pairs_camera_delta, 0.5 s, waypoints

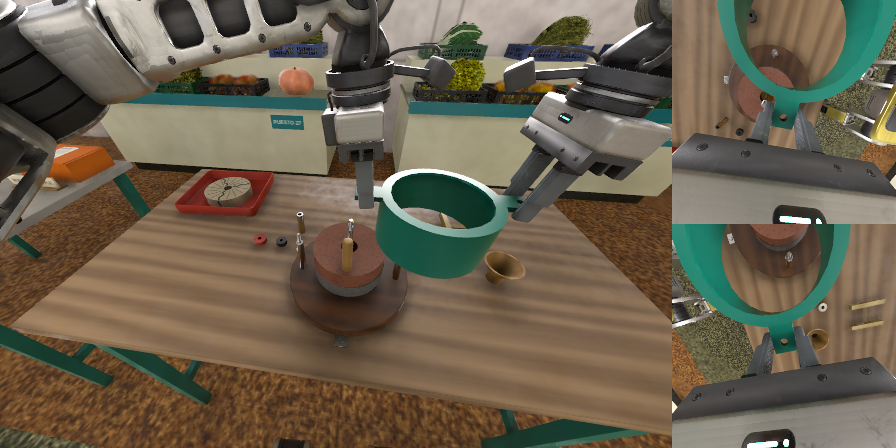R 247 -27 303, -14 73 67, 13 -65 75, 29. L 44 -46 324, 14 76 63, -13 65 -75, 29. Base. Head 3 41. Camera 440, 0 -75 -66

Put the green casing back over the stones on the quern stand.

R: position x=-116 y=-51 z=+21 rotation rx=+0.1 ry=+0.0 rz=+0.0 grip=-29 | L: position x=-117 y=-51 z=+20 rotation rx=+0.1 ry=-0.1 rz=-0.1 grip=-10
